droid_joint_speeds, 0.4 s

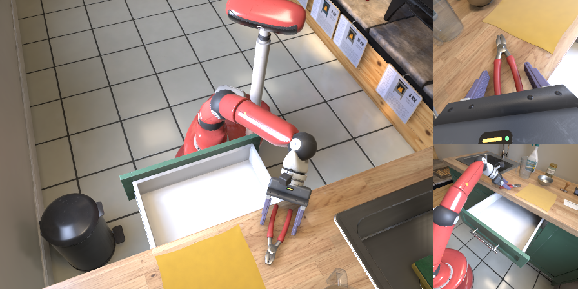R joints -30 29 43 52 -65 77 -121, 559 426 925, 80 5 -60, 7 -100 0, 76. Torso joints 182. Camera 1000 428 1875, -53 -23 -82, -40 92 1

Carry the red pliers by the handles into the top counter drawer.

[0.01, -0.01, 0.01, 0.01, 0.01, -0.01, -0.01, 0.61, 0.000]
